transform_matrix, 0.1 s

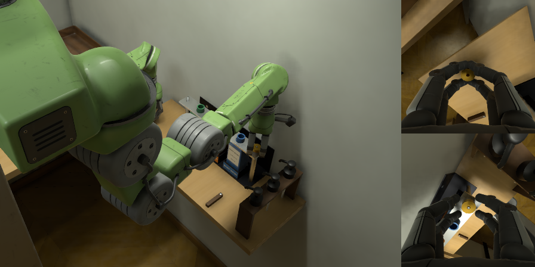R 598 -119 160, 0 0 -100, -81 -58 0, 27, tips 18 -22 147, 18 22 147, -18 22 147, -18 -21 147. L 533 307 27, 0 0 -100, 82 -57 0, 0, tips 19 5 145, 18 -6 145, -18 -6 145, -18 5 145. Base. Camera -161 -617 1089, 51 49 -71, 73 -69 5
right matrix: 0.581 -0.814 0.005 0.598 -0.814 -0.581 -0.002 -0.119 0.005 -0.003 -1.000 0.160; gripper: 0.027; thumb: 0.018 -0.022 0.147; index: 0.018 0.022 0.147; middle: -0.018 0.022 0.147; ring: -0.018 -0.021 0.147
left matrix: 0.570 0.822 0.002 0.533 0.822 -0.570 -0.002 0.307 -0.001 0.003 -1.000 0.027; gripper: 0.000; thumb: 0.019 0.005 0.145; index: 0.018 -0.006 0.145; middle: -0.018 -0.006 0.145; ring: -0.018 0.005 0.145
base: 0.000 0.000 0.000

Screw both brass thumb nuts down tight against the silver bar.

right matrix: 0.581 -0.814 0.005 0.597 -0.814 -0.581 -0.002 -0.120 0.004 -0.003 -1.000 0.161; gripper: 0.028; thumb: 0.018 -0.021 0.146; middle: -0.018 0.021 0.147; ring: -0.018 -0.022 0.147
left matrix: 0.318 0.948 0.001 0.537 0.948 -0.318 -0.003 0.298 -0.002 0.002 -1.000 0.063; thumb: 0.018 -0.007 0.140; index: 0.018 0.012 0.137; middle: -0.018 0.011 0.136; ring: -0.018 -0.011 0.136
